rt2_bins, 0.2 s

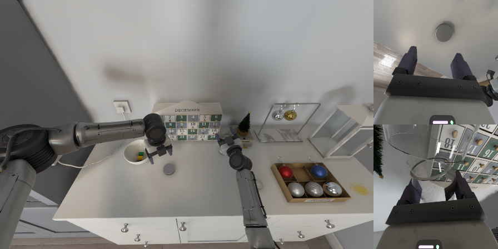R 773 -27 997, 89 46 0, -42 81 -41, 71. L 557 235 1003, 0 0 -100, 73 -69 0, 76. Base. Camera 240 23 1524, 70 20 -68, 28 -96 0

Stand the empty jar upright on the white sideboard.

0 128 128 128 128 128 128 89 128 128 128 128 128 128 50 128 128 128
